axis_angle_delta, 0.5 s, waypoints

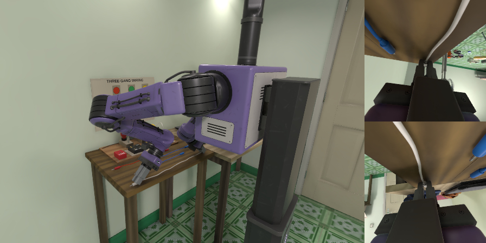R 348 -218 18, -4 -71 -70, 100 -5 0, 10. L 371 225 18, 4 71 -70, -100 6 0, 10. Base. Camera -231 648 498, 62 -73 -29, -75 -66 3

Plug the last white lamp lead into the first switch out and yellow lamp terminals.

right position: 1.7 0.3 3.6; rotation: 0.82 -0.35 -0.45 9.3; gripper: 0.0
left position: 1.3 -0.9 3.3; rotation: -0.76 -0.33 0.56 9.8; gripper: 0.0
base: 0.0 0.0 0.0
